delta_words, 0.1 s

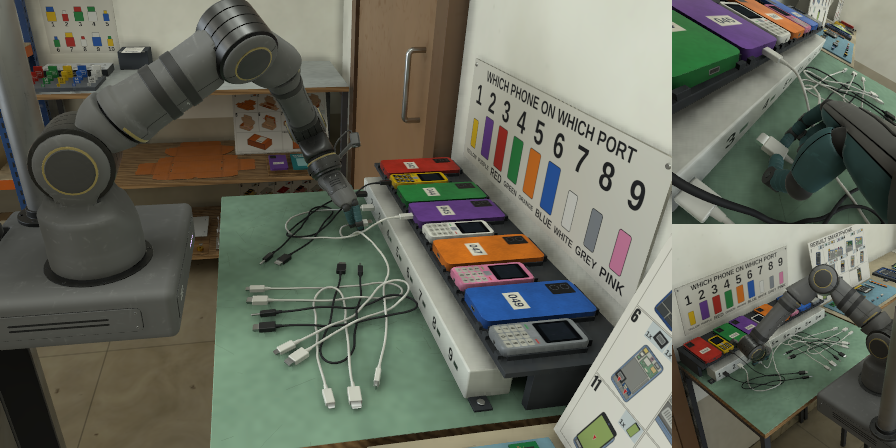R 50 485 914, 36 93 9, 21 1 -98, 6, tips 16 25 91, 15 50 92, 5 38 53. Base. Camera 502, 1 46 89, 100 -1 0

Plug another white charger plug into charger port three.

R right 11 down 1 tipnear 1 ccw 3 tipleft 1 close 6t500507497i501492496m500500500 B500500500
